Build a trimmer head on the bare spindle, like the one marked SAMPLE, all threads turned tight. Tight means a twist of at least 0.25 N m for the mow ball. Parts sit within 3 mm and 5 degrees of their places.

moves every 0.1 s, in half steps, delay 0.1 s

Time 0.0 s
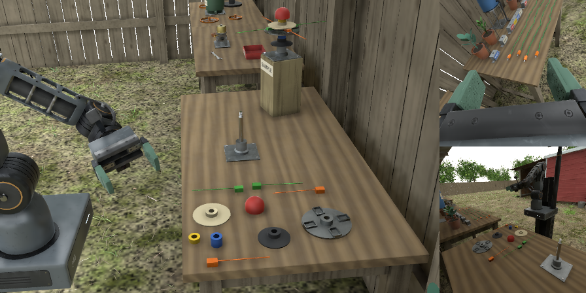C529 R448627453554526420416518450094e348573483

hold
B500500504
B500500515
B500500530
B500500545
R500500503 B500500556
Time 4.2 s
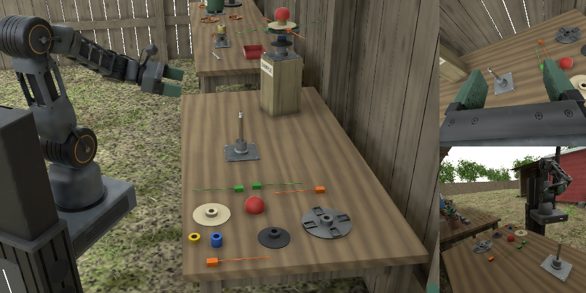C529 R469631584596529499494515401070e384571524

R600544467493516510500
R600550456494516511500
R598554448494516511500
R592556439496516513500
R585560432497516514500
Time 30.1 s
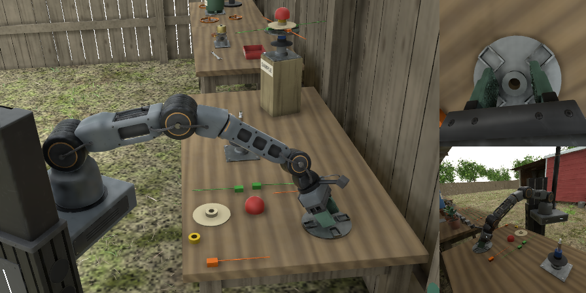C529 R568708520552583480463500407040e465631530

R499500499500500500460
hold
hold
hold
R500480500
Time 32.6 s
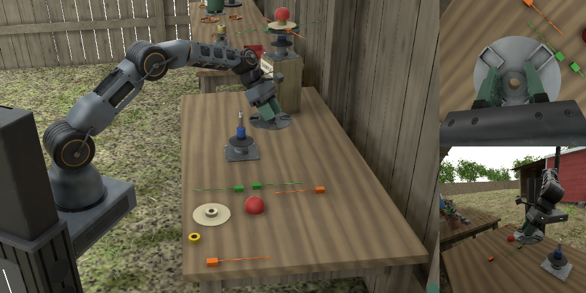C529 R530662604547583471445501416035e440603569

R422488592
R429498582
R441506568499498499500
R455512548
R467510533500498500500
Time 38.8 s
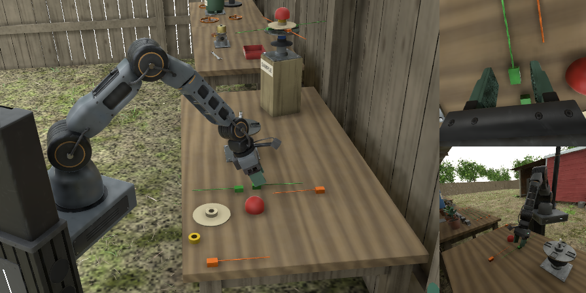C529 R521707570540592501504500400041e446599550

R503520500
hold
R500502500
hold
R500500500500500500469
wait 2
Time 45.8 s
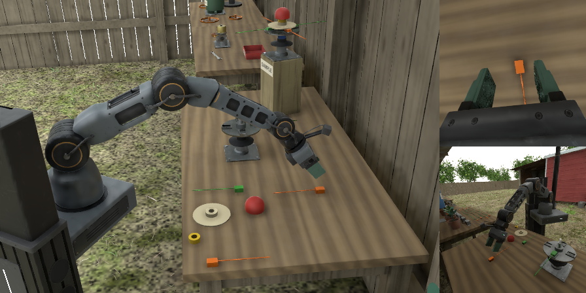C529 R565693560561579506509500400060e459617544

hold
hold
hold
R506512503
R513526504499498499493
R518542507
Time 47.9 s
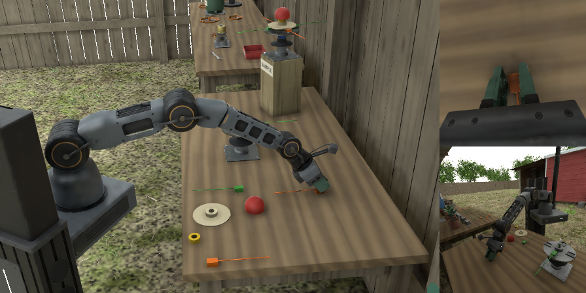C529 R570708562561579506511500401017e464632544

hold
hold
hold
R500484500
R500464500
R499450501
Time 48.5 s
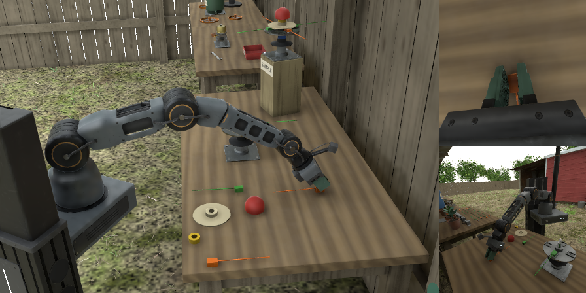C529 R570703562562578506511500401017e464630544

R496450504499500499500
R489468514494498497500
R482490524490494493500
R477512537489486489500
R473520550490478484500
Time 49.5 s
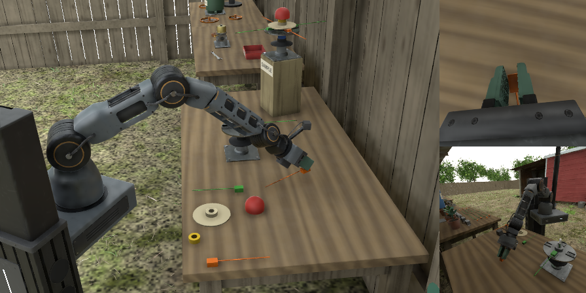C529 R558697585572564528546487412017e457616551

R472476551504466496500
R462462561506456494500
R446448571507446496500
R432442574504442499500
R424444568500440503500
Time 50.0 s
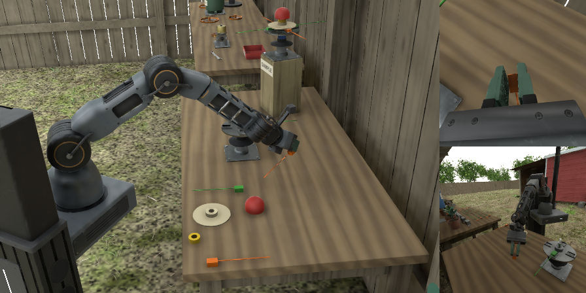C529 R544685602553560560580488441017e453608551

R417448561496440507500
R409452554492442511500
R405464547486444514500
R407474540483448514500
R415486531480454514500
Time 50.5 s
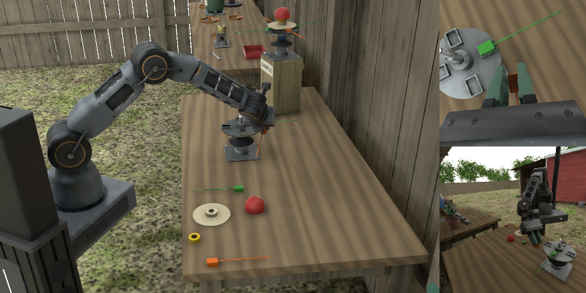C529 R522676614516570570598493484017e446600553

R425492524480462511500
R443498517483472508500
R462500513489480506500
R482502507
hold
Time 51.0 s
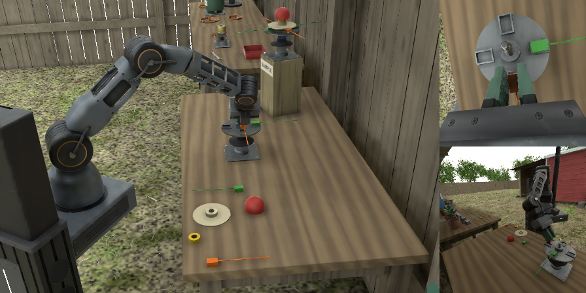C529 R508676618495579561600500508017e443598556

R500500500500500500500
hold
hold
R501508501
R501518501500500497500
R501520501
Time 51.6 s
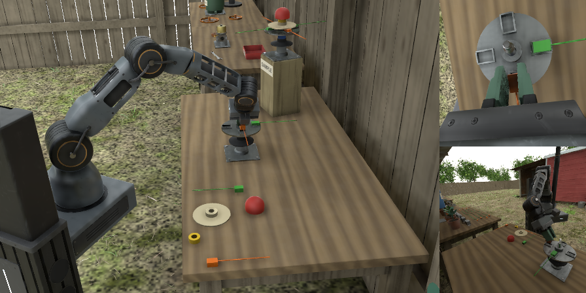C529 R509677618496579561600499508017e443598556

R500516500
R500514500
R500514500500502500511
hold
R500502500500500500500
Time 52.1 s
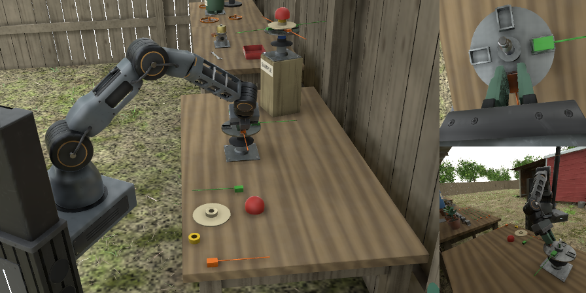C529 R509681618497579561600499507017e444600556

hold
hold
hold
hold
hold
R499482496500500500503
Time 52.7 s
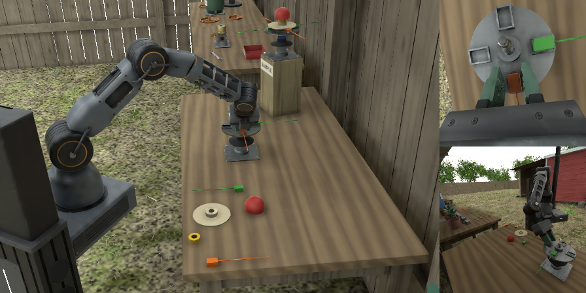C529 R509681618497579561600499507028e444600556

R500466489500500500512
R501466476500502500500
R503480463499504501516
R501500442499506501500
R501518422497510500512
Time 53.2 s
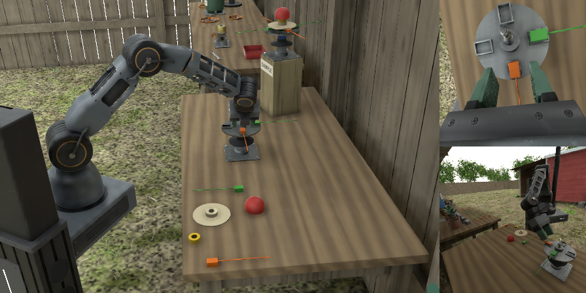C529 R509675610498579561600499504055e442595552

R501526405496514501500
R500526398496518501500
R497522395496520501500
R496516400496520501500
R493514397496522501500
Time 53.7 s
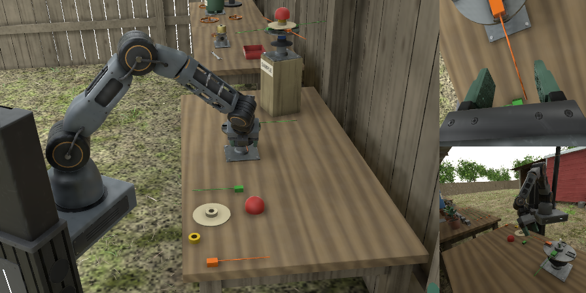C529 R509682583507581558599500488060e440590541

R491514393494526500500
R489512384494530500500
R486512381494534503500
R482512380496538504500
R480514381494540503500
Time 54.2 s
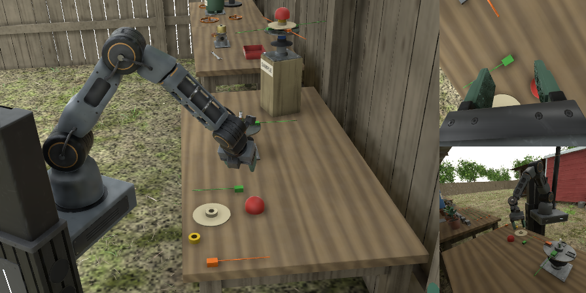C529 R505685552522584551591501460060e434585529

R476516383494542503500
R473516383497544503500
R469516384497546503500
R467518385496548504500
R466518387496550504500
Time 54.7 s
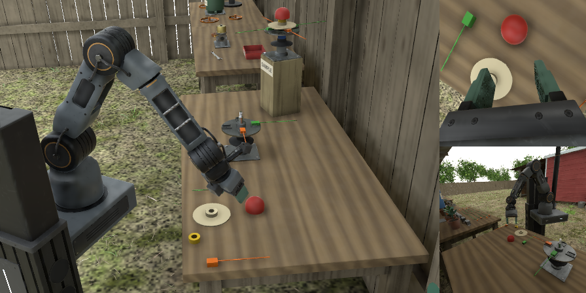C529 R497690518539586534564501423060e427582519

R462518385496552504500
R456516388496554504500
R455512393496554504500
R459510405497550503500
R465506417497544503500
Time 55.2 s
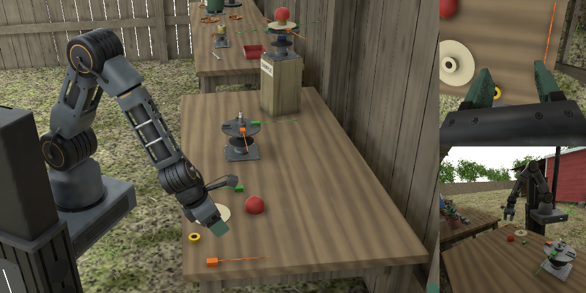C529 R485693490547588511522501402060e421581511

R473504439499534501500
R482502459499524501500
R492500480499512501500
hold
hold
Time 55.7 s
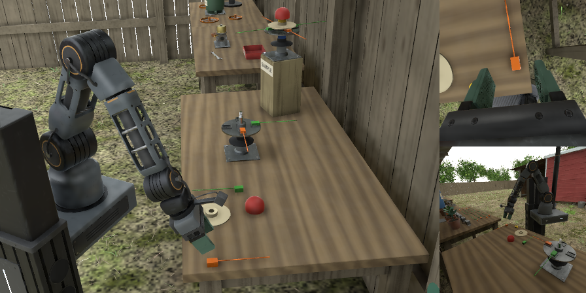C529 R482694482547588503507500400060e419580509

hold
hold
R506514500
R513528499500500500493
R520542500500498500500
R520550500500498500481
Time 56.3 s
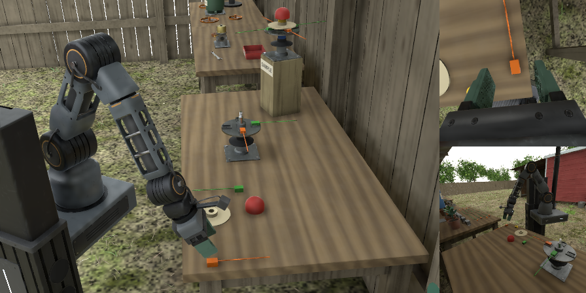C529 R485699482547588504508500400060e424584506

R516546501
R510538501500500500474
R506528500
R503520500
R503510500
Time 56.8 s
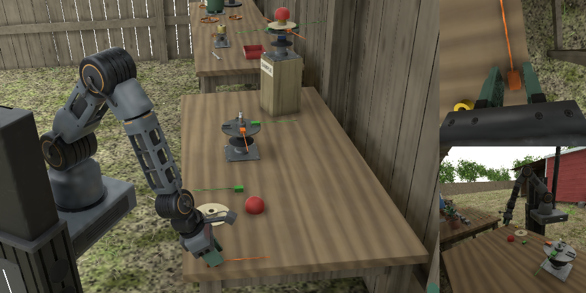C529 R487709482547588504508500400031e431590502

hold
R500500500
R499500501500500500469
hold
R500500500
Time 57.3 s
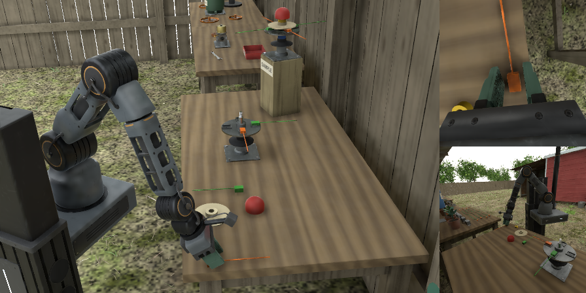C529 R487709482547588504508500400031e431590502

hold
hold
hold
hold
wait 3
R500486500
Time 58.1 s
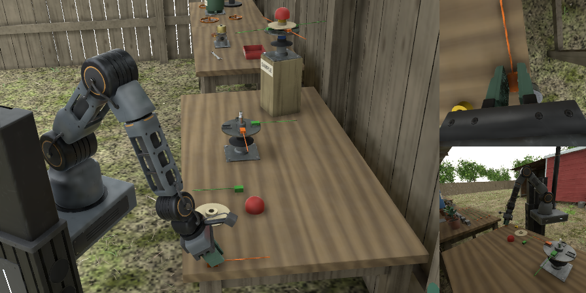C529 R487709482547588504508500400017e431590502

R500470500
R500454503
R501448507500496500500
R507452524501490501500
R514464545501482501500
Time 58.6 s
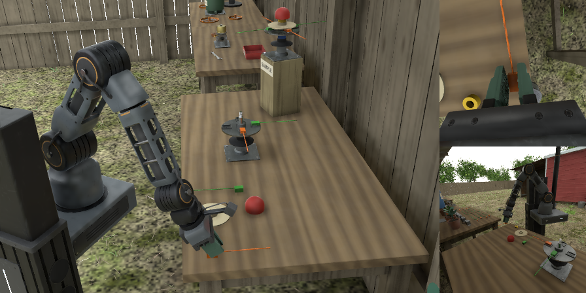C529 R488698484547588506512500401017e425584507

R521482572501472501500
R521494595503464503500
R520500610501460501500
R516500617503456500500
R510496617501456499500
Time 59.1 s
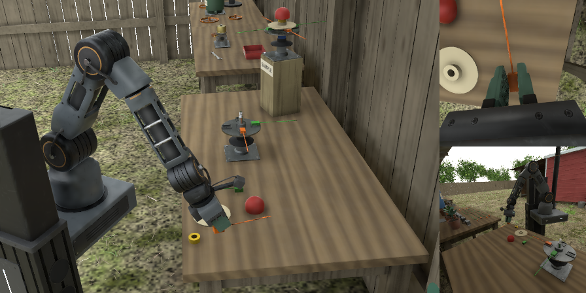C529 R493696507542589519539501408017e427582516

R503492616501456499500
R497488616501456499500
R496484617501456496500
R494478619503456494500
R492474616503456494500
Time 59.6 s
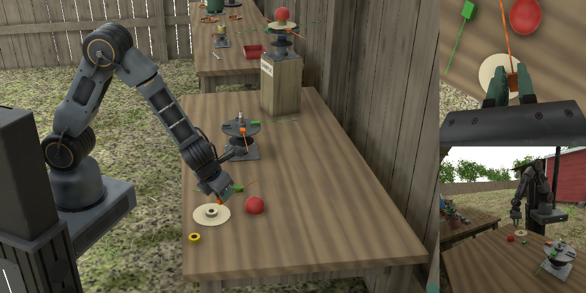C529 R493693538532588535573500431017e427580528

R490474615503458494500
R490472612506460494500
R489468610506460494500
R489468610506462494500
R490468606506466494500
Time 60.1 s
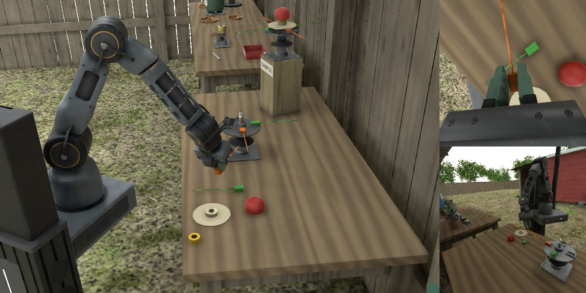C529 R490685568521586547593498463017e424579537

R490468600507468496500
R492466605507468496500
R493466612507468496500
R496466615507468499500
R500466616506470500500
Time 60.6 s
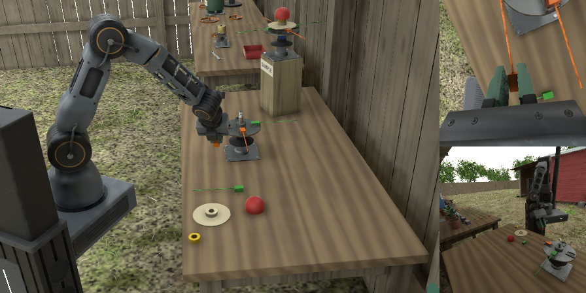C529 R487677597508582556600495492017e424581546

R507468617503474500500
R514472616501478501500
R525482610497482503500
R538494603494488503500
R550508589492496503500
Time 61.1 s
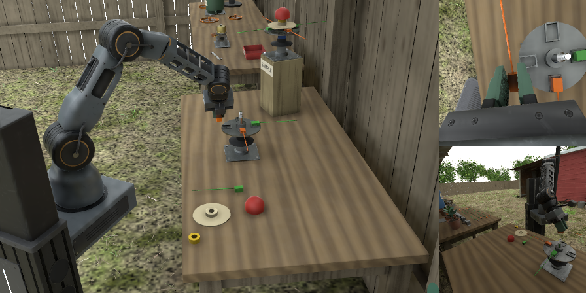C529 R490670628495583556599497514017e432591560

R557516571492502503500
R555522549490506501500
R551526534492510500500
R541524518494510500500
R531518508494508500500
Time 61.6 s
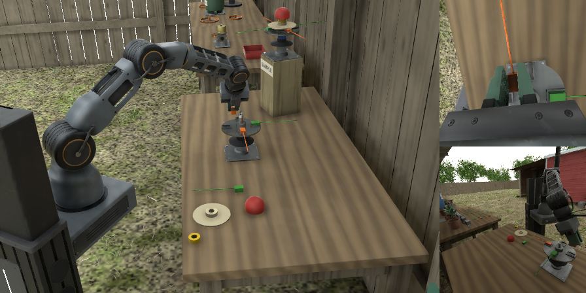C529 R504675644495587548599500510017e442607571

R517508503
hold
hold
R501510499
R503518500
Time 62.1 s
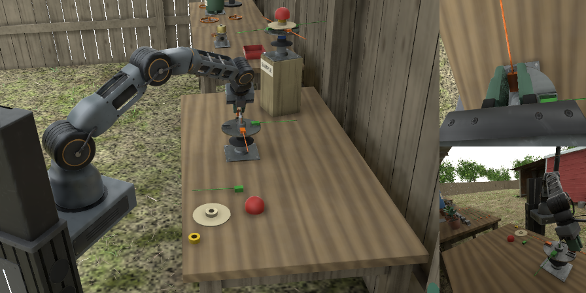C529 R506678644496588547600500508017e444610571

R503520500501502499500
R501514499
R500514497
R501512499500500500511
R500508500
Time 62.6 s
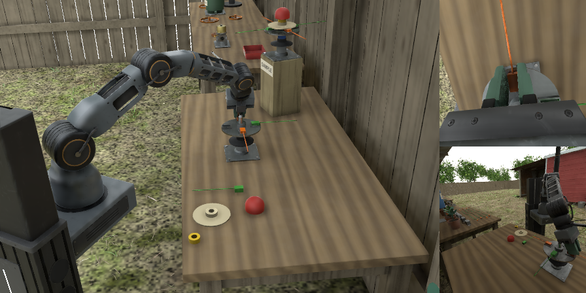C529 R507681644497588548600500507017e444611572

hold
hold
hold
hold
hold
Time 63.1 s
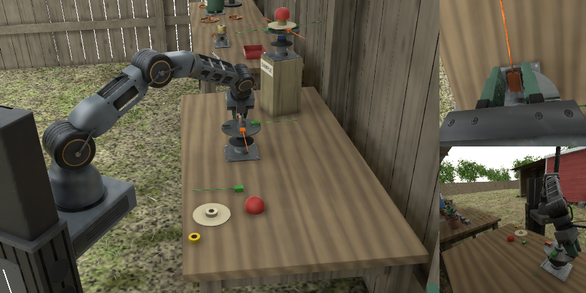C529 R507682644497588548600500507028e444611572

hold
R501484496500500500503
R500468492500500500512
R490458490500502500500
R476460493501504499511
R462468493503510500500
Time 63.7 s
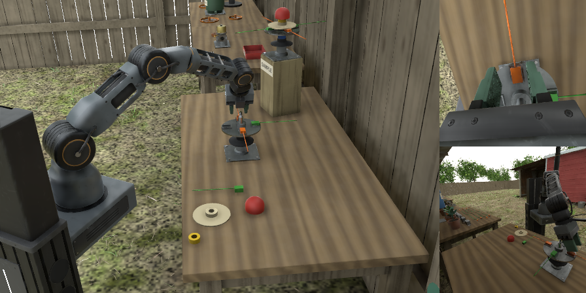C529 R503673642498588548600499505050e441605570

R451480487503516500512
R449496475503524500500
R452508458503532500500
R465520434504542501500
R479528417504550501500
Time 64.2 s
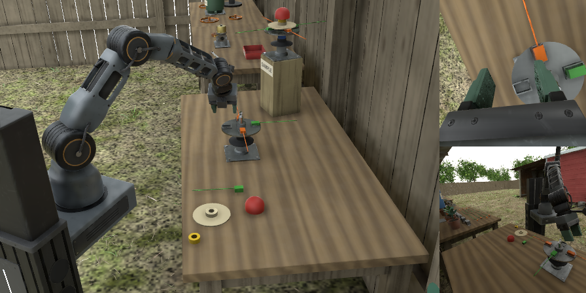C529 R492675630513586550597500475060e429590562

R493532411501552501500
R506534412501552501500
R516534411503554500500
R521530408503556497500
R524528408501556496500
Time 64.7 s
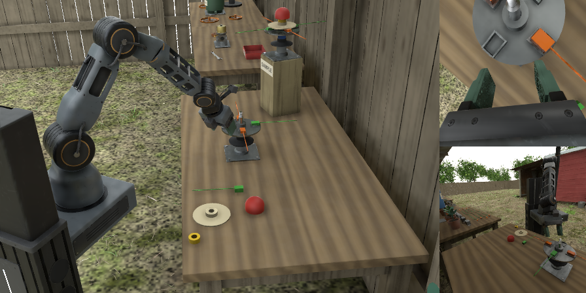C529 R494682608534584542576501435060e425583554

R525526409501556496500
R527524414503554494500
R524522417503552494500
R521524411501552493500
R516524408500554494500
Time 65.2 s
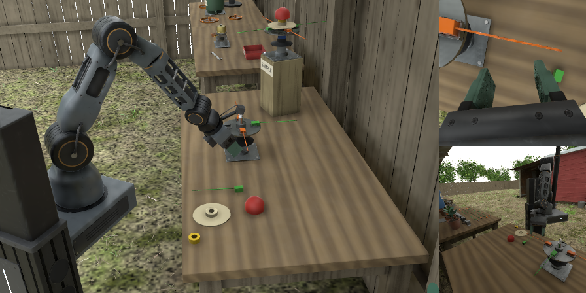C529 R501688585555581522535501406060e426583550

R508522412499550496500
R503520424499544496500
R500516443499532496500
R499512462499522499500
R499506482
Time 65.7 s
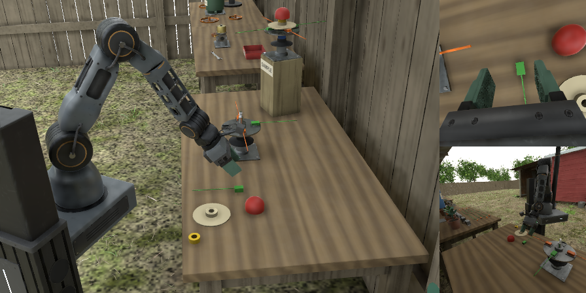C529 R502693567561579500500500400060e428583548

R500504494500504500500
hold
R500500500
R500500500
R504512501500496500500
R511526503500494500492
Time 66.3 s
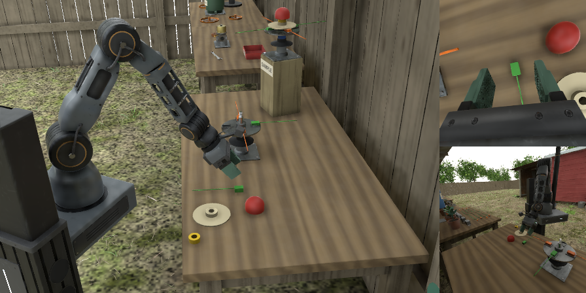C529 R502693566561579499499500400060e429584548

R518540501500494500500
R521548501500494500481
R516546501500494500500
R510536501500496500485
R506526500
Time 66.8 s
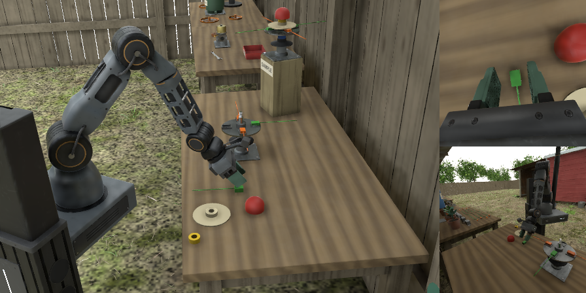C529 R506704566561579503505500400037e439592550

R503520500
R500512500
hold
hold
R500500500500500500469
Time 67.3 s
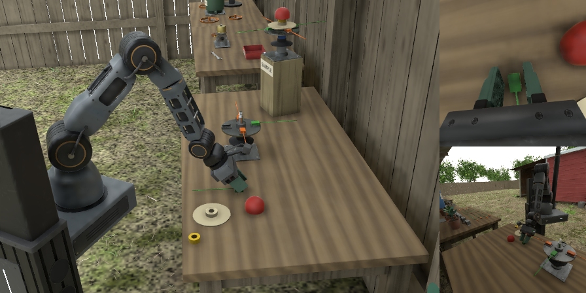C529 R507708566561579503505500400031e441593551

hold
hold
hold
hold
hold
hold
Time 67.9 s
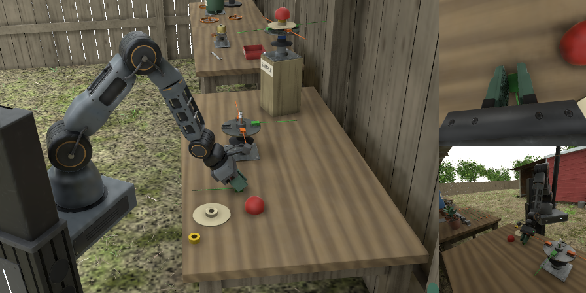C529 R507708566561579503505500400017e441594551

hold
R500480500
R500462500
R500452503
R499452510
R494462525499502501500
